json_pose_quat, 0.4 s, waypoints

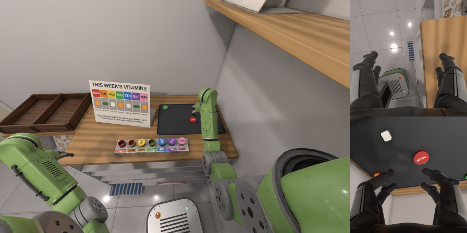R 613 -290 98, 38 -13 -92, 35 94 1, 58, tips 18 -37 147, 18 37 147, -18 37 146, -18 -37 146. L 383 503 113, 8 27 -96, 96 -29 0, 126, tips 18 74 147, 18 -74 147, -18 -74 147, -18 74 147. Base. Camera 110 -14 698, 64 -12 -76, -19 -98 0
{"right": {"position": [0.613, -0.290, 0.098], "rotation": [0.203, 0.173, 0.963, -0.033], "gripper": 0.058, "thumb": [0.018, -0.037, 0.147], "index": [0.018, 0.037, 0.147], "middle": [-0.018, 0.037, 0.146], "ring": [-0.018, -0.037, 0.146]}, "left": {"position": [0.383, 0.503, 0.113], "rotation": [0.084, -0.794, -0.591, -0.113], "gripper": 0.126, "thumb": [0.018, 0.074, 0.147], "index": [0.018, -0.074, 0.147], "middle": [-0.018, -0.074, 0.147], "ring": [-0.018, 0.074, 0.147]}, "base": [0.000, 0.000, 0.000]}

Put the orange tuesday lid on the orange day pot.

{"right": {"position": [0.638, -0.380, 0.096], "rotation": [0.199, 0.389, 0.895, -0.086], "thumb": [0.018, -0.038, 0.147], "index": [0.018, 0.037, 0.148]}, "left": {"rotation": [0.084, -0.794, -0.591, -0.112]}}
